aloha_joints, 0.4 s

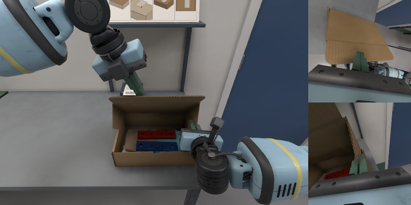R joints 100 37 -101 123 -5 -88 104, 565 -138 137, 97 -4 -25, -6 -100 -7, 3. L joints 124 26 -77 91 100 -84 66, 529 40 298, 17 -37 -91, -5 -93 37, 0. Torso joints 442. Base. Head 0 36. Camera 181 0 510, 81 0 -59, 0 -100 0
[2.166, 0.461, -1.336, 1.586, 1.749, -1.469, 1.154, 0.00, 1.742, 0.649, -1.759, 2.146, -0.079, -1.541, 1.813, 0.02, 0.442, 0.000, 0.000, 0.000, 0.000, 0.627]

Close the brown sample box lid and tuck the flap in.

[2.169, 0.474, -1.368, 1.697, 1.692, -1.467, 1.250, 0.04, 1.742, 0.649, -1.758, 2.146, -0.076, -1.538, 1.813, 0.04, 0.442, 0.000, 0.000, 0.000, 0.000, 0.627]
